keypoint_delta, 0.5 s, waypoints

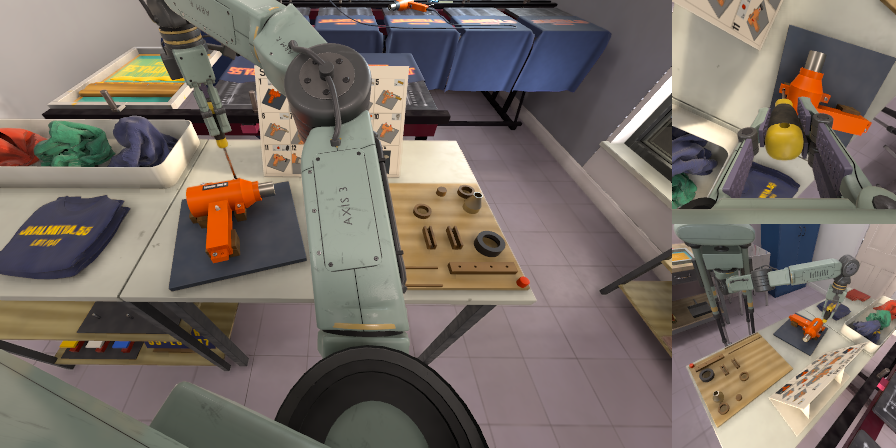R -264 298 546, 2 100 1, 49 0 -87, 30. Base. Head 20 50. Camera 536, 0 77 64, 100 0 0

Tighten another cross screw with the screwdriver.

R500498500523500495478500500 B500500500
